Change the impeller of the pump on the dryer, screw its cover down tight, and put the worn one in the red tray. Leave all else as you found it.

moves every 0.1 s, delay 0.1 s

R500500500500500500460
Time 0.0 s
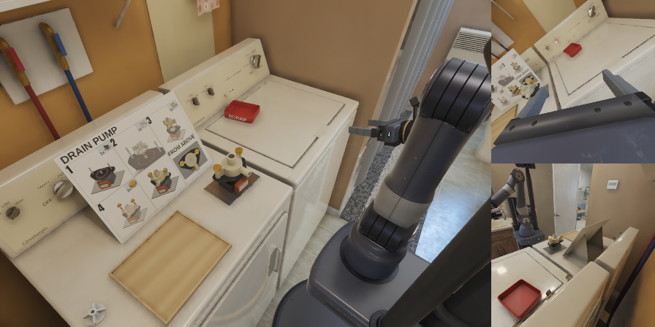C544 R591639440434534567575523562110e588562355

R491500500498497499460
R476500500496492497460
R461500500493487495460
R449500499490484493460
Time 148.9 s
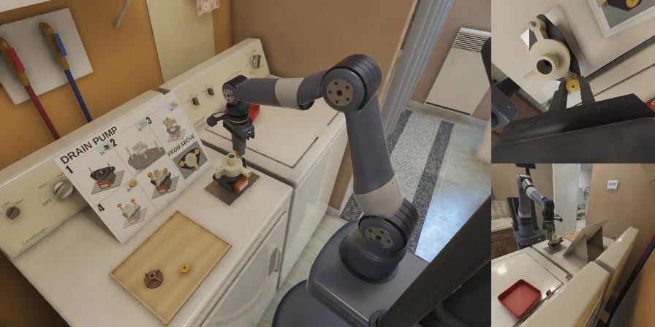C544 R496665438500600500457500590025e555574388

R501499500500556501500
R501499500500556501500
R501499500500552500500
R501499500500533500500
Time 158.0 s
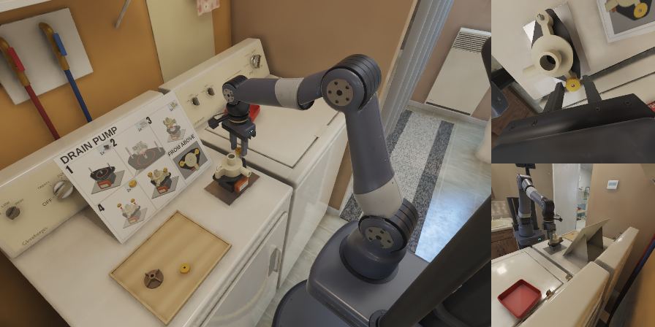C544 R496664438501600500429500571038e556574388

R500479497500497500500
R498479493500493500500
R494482482500486500500
R490486471500479500500
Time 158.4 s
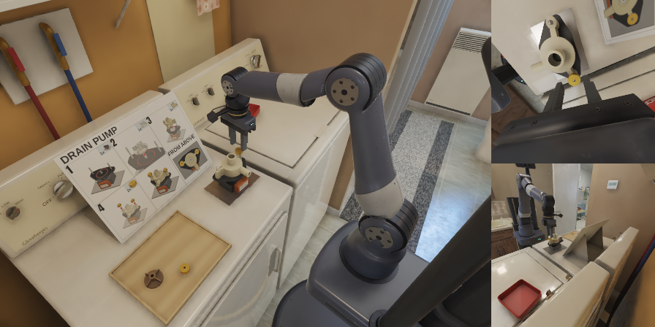C544 R495657436501600500425500567038e557572386

R486491460500470500500
R483496453500461500500
R481500449500455500500
R482504449499453500500
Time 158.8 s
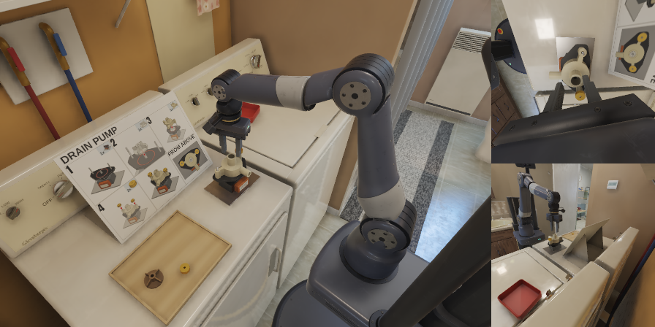C544 R489653420500600501404500528038e558570378

R482506449499449500500
R482507448499447500500
R481509448500446500500
R481511449500445500500
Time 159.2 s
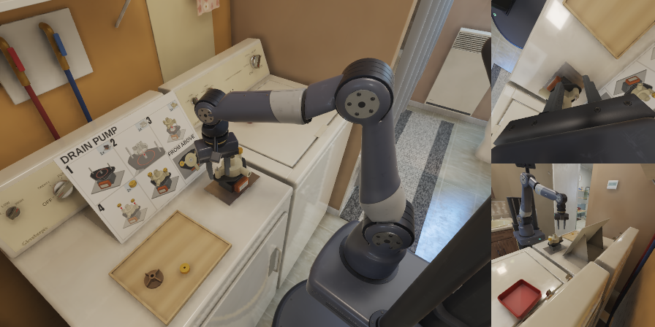C544 R480656395501600500416501446038e555569369

R482512451499447500500
R482513451499447500500
R482515450500448500500
R482516450500450500500
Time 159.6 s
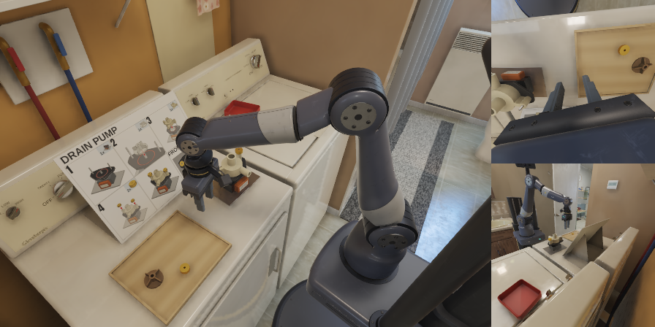C544 R472662373501600500481500402038e548572363

R483518452499454500500
R484520453499458500500
R486521459499466501500
R489521468500474501500
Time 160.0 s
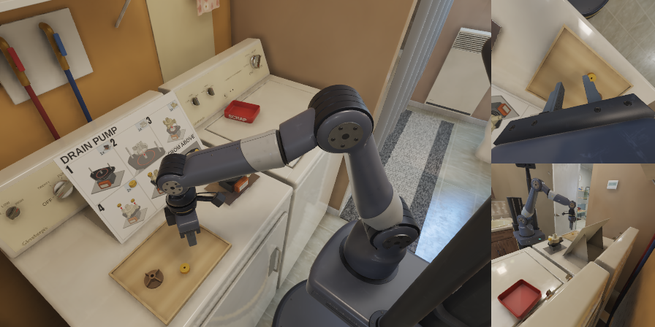C544 R465669355501600500540500408038e541576357

R493519479500482501500
R496516488499489500500
R499508496499495500500
hold
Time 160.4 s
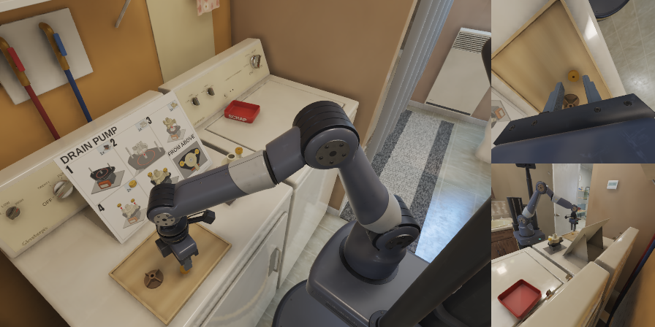C544 R461678344501600500565500424038e535580353

hold
hold
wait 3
R502500501
hold
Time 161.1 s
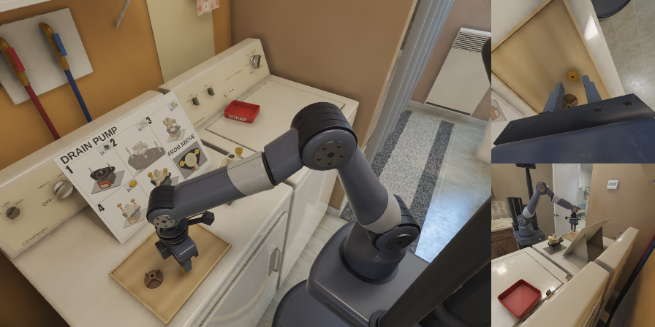C544 R461678344500600500566500425038e535580353

R501499501
hold
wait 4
R501507500500500500497
R501514500
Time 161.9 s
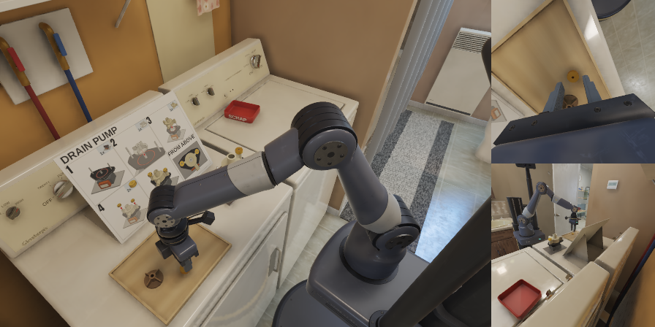C544 R461678344500600500566500425038e535580353

R500517500
R500515501
R501513501
R502510500
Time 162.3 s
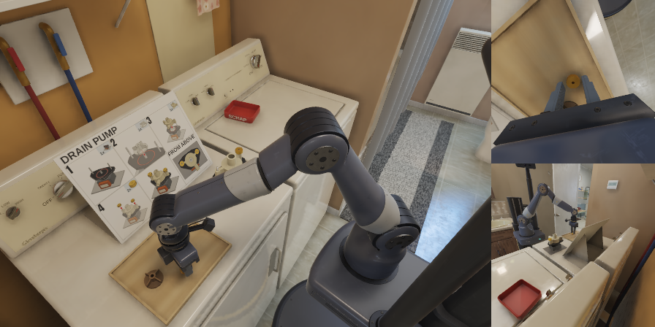C544 R461686344501600500566499425035e532583352

R501505500
hold
hold
R501499500500500501485
